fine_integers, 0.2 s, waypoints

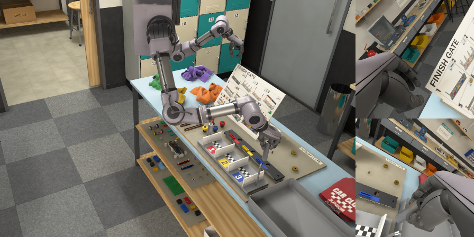R 529 -463 251, 3 0 -100, 97 26 3, 14, tips 15 33 124, 22 62 125, 5 62 124, -12 43 56, -28 40 51. L 479 329 325, 0 0 -100, -100 0 0, 17, tips 15 -31 124, 22 -62 126, 5 -63 125, -11 -40 66, -27 -38 59. Base. Camera 106 -1659 1203, 2 82 -57, 100 1 4
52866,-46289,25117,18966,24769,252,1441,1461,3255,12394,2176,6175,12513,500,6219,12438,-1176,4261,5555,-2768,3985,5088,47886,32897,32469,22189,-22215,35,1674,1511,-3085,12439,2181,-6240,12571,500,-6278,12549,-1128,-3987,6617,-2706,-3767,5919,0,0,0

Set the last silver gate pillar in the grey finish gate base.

51274,-48722,25517,18996,24782,333,16,1779,5752,11395,2077,4832,12066,500,5040,11870,-1159,4221,5585,-2733,3941,5106,47882,32907,32470,22207,-22221,9,1714,1512,-3093,12439,2190,-6234,12572,500,-6316,12558,-1139,-3994,6562,-2715,-3782,5909,-4,19,2
